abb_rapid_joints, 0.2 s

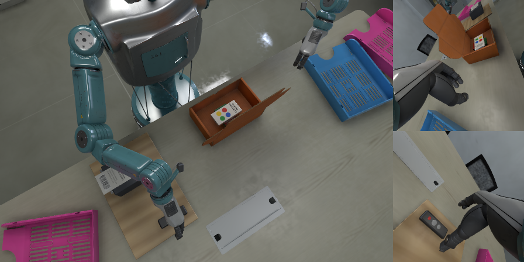R joints 74 30 -42 80 27 -86 24, 692 -286 864, -1 -22 -98, 100 -3 0, 96, tips 15 -12 123, 21 104 125, 4 106 125. L joints 60 93 -44 102 121 -67 -51, 451 431 908, 0 0 -100, -57 82 0, 26, tips 15 -26 124, 21 -67 125, 4 -67 125. Torso joints 183. Base. Camera 745 -222 1744, -28 18 -94, 53 85 0
T_ROB_R: MoveAbsJ [74.2,29.6,-41.8,79.9,27.3,-86.4,24.2], vmax, fine, tool0;
T_ROB_R: g_MoveTo 96.0;
T_ROB_R: Set_thumb [15.4,-12.2,123.0];
T_ROB_R: Set_index [21.1,104.0,124.8];
T_ROB_R: Set_middle [4.4,106.5,125.3];
T_ROB_L: MoveAbsJ [60.1,93.2,-43.7,101.6,120.7,-66.6,-51.1], vmax, fine, tool0;
T_ROB_L: g_MoveTo 26.0;
T_ROB_L: Set_thumb [15.5,-26.3,123.9];
T_ROB_L: Set_index [21.2,-67.2,125.5];
T_ROB_L: Set_middle [4.2,-67.4,125.4];
Set_torso [183.2];
Set_base [0.0,0.0,0.0];

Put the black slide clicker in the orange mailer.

T_ROB_R: MoveAbsJ [72.7,30.2,-43.5,79.6,27.2,-83.9,25.6], vmax, fine, tool0;
T_ROB_R: g_MoveTo 91.2;
T_ROB_R: Set_thumb [15.4,-3.2,124.0];
T_ROB_R: Set_index [21.1,99.0,124.8];
T_ROB_R: Set_middle [4.4,101.5,125.3];
T_ROB_L: MoveAbsJ [60.1,93.2,-43.7,101.6,120.6,-66.5,-51.0], vmax, fine, tool0;
T_ROB_L: g_MoveTo 25.9;
T_ROB_L: Set_thumb [15.5,-26.4,123.9];
T_ROB_L: Set_index [20.7,-67.6,124.9];
T_ROB_L: Set_middle [4.1,-67.1,125.2];
Set_base [-0.2,0.2,0.0];
